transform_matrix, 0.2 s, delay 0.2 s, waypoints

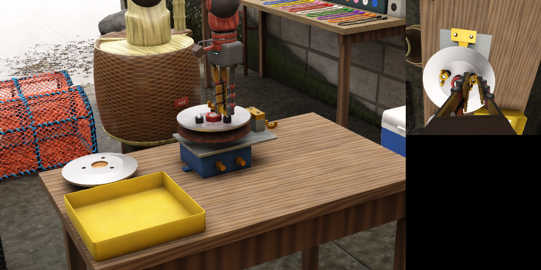R 686 -224 175, 0 1 -100, 100 -10 0, 19. Base. Camera 1846 -1271 727, -71 59 -37, 65 76 -4
matrix: 0.096 0.995 0.002 0.686 0.995 -0.096 0.005 -0.224 0.006 0.002 -1.000 0.175; gripper: 0.019
base: 0.000 0.000 0.000

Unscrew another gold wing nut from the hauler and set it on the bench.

matrix: -0.350 0.937 0.006 0.685 0.937 0.350 0.003 -0.224 0.001 0.007 -1.000 0.177; gripper: 0.000
